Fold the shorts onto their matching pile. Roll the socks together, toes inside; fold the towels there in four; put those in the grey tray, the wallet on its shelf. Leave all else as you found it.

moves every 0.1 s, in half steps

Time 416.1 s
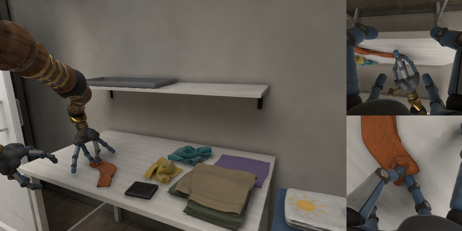C515 R396630527532593482420536548001t500490681i630500669m500511680r371500671e411520453 L353616478545571554416554500140t500580679i580500679m500420679r420500679e373549352

Ri492500505
Ri491500505
Ri492500504
hold
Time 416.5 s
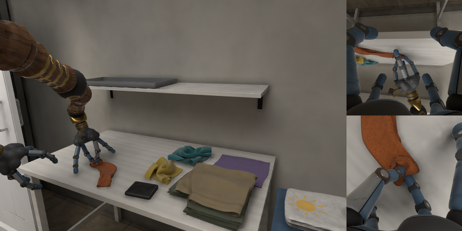C515 R396630527532593482420536548001t500490681i619500676m500511680r370500671e411520453 L353616478545571554416554500140t500580679i580500679m500420679r420500679e373549352

Ri496500502r501500500
R501498497i497500501
R503496496503500505500r501500500
R504492495505502513500r505500503
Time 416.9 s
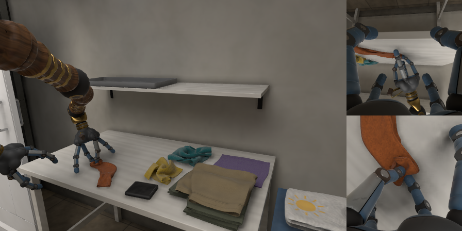C515 R396629527529594483419534548001t500490681i615500677m500511680r372500671e413520453 L352616478545571554416554500140t500580679i580500679m500420679r420500679e373549352

R506486494507502517500r507500504
R506482494508502516500
R504480495511502517500
R504482495509502518500r502500501
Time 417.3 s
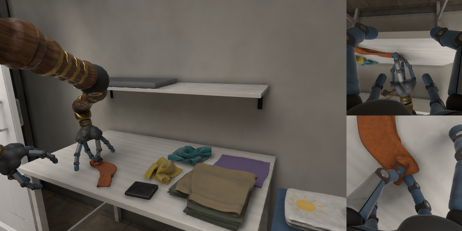C515 R397626527517598490417520551001t500490680i615500677m500511680r379500675e431517451 L353616478545571554416554500140t500580679i580500679m500420679r420500679e373549352

R506482494509502518500r502500501
R505484493509502518500
R507484492510502519500r502500501e569496477
R509484491511502521500
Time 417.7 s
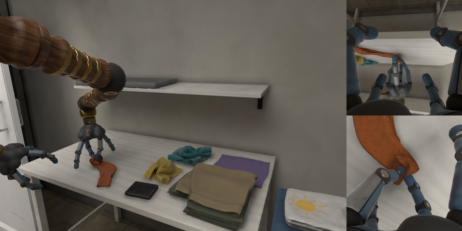C515 R398623526504600498416505553001t500491680i615500677m500512680r380500676e447516447 L353616478545571554416554500140t500580679i580500679m500420679r420500679e373549352

R513482491513502520500
R514484488514502522500
R515484485512502523500r501500500
R516488487512502523500
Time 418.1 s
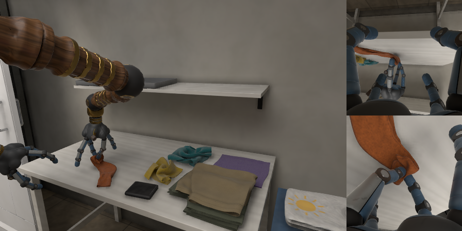C515 R401619524488599508417486554001t500491680i615500677m500512680r382500676e464518438 L353616478545571554416554500140t500580679i580500679m500420679r420500679e373549352

R516492487514502522500r501500500
R515498485513502520500r502500501e552524449
R515500485513502520500e547526448
R516500487514502522500r502500501e544532443
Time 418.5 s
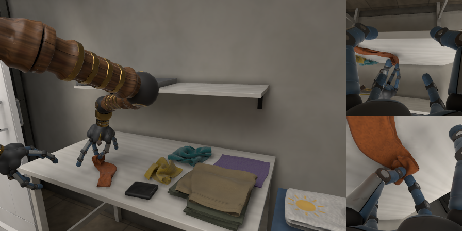C515 R404619522473594518422467553001t500491680i615500677m500512681r384500677e476523426 L353616478545571554416554500140t500580679i580500679m500420679r420500679e373549352

R516502487514502522500
R516502487514502522500m500478486
R513502486514502522500
R511502487515502519500
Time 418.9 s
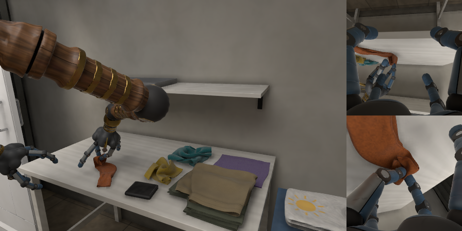C515 R407619520460587527428452550001t500492680i615500677m500512681r384500677e484532413 L353616478545571554416554500140t500580679i580500679m500420679r420500679e373549352

R510502490514502518500
R510504490511502517500
R509506491511502517500
R509508491510502515500
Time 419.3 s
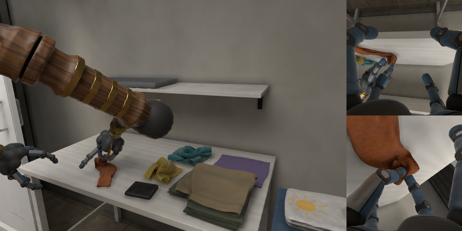C515 R409620518449579536436438546001t500492680i615500677m500513681r384500677e487540401 L353616478545571554416554500140t500580679i580500679m500420679r420500679e373549352

R509512491509502513500e500532462
R507514492510502515500e496532463
R505514493509502513500e492536464
R505514493508502511500e488536468
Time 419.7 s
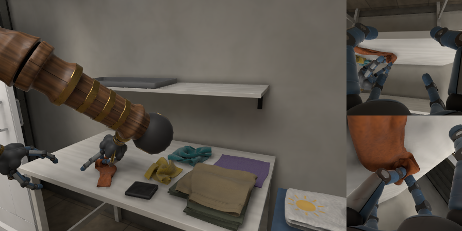C515 R411623516442569542445428542001t500492680i615500677m500513681r384500677e486548392 L353616478545571554416554500140t500580679i580500679m500420679r420500679e373549352

R502510495506502508500e490524478
hold
hold
R497498499
hold
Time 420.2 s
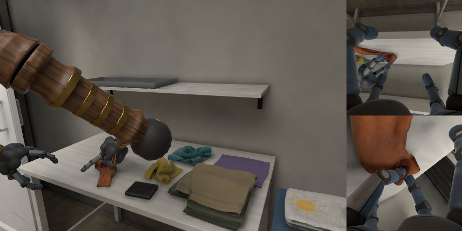C515 R411624516440567544447426540001t500492680i615500677m500513681r384500677e485551389 L353616478545571554416554500140t500580679i580500679m500420679r420500679e373549352

hold
hold
hold
R496498500
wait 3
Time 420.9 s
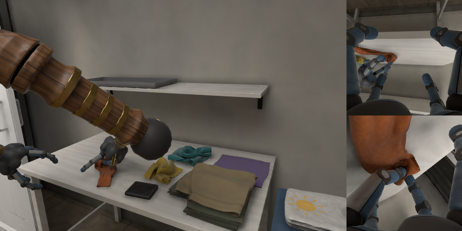C515 R411624516440567544447426540001t500492680i615500677m500513681r384500677e485551390 L353616478545571554416554500140t500580679i580500679m500420679r420500679e373549352

R498500496502506499500
R497500495503512501500
R499498494503510501500
R502500495503506501500
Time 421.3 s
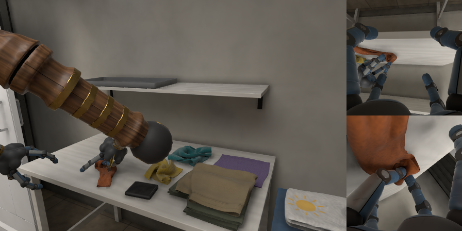C515 R411624516443566549450425542001t500492680i615500677m500513681r384500677e486552387 L353616478545571554416554500140t500580679i580500679m500420679r420500679e373549352

R503502496
R502504495501502502500
R502504495501502502500
R500504496501502502500
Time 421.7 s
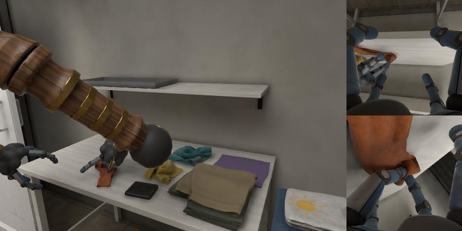C515 R412625515443565550451424543001t500492680i615500677m500513681r384500677e486553384 L353616478545571554416554500140t500580679i580500679m500420679r420500679e373549352

hold
R499500498
hold
hold
R496496500
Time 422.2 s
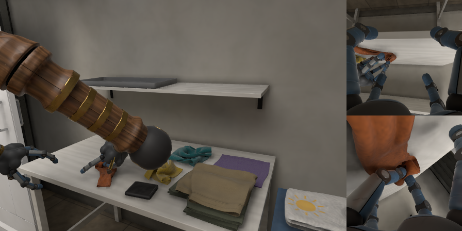C515 R413626515443564551452423543001t500492680i615500677m500513681r384500677e485554383 L353616478545571554416554500140t500580679i580500679m500420679r420500679e373549352

R494494501t500509494i505500498m500483489r496500498
R496492500494500494500t500492498i518500491m500501495r484500491
R499492498489500488500t500479501i519500489m500517498r483500490
R499492498483500482500t500475500i519500487m500522499r476500484e517454545
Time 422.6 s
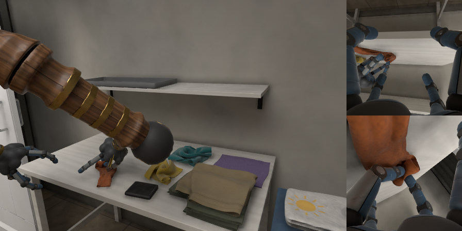C515 R412625515446569548449427546011t500484679i630500670m500515677r372500671e487551386 L353616478545571554416554500140t500580679i580500679m500420679r420500679e373549352

R499494498481500476500t500480500i514500489m500522502r482500487e515446558
R498494496477500474500t500491499i511500491m500511501
R500496496477500474500i507500495
R501496497477500474500
